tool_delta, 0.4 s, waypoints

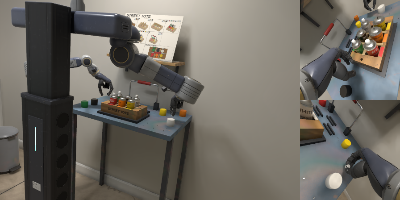R 183 401 1296, 0 100 5, -6 -5 100, 7, tips 16 36 124, 24 58 125, 6 57 126, -10 40 61, -21 40 56. L -253 355 1424, 5 100 2, -91 5 -40, 26, tips 15 -27 124, 24 -67 125, 6 -67 125, -10 -41 65, -21 -39 59. Base. Camera 460, 3 25 97, 99 -11 0

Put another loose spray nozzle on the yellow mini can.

R586507462499500506493t501517494i498492497m500490495r500501496l500501497 L473513555500499479501t501500500i500500500m500500500r500501501l500500500 B500500500
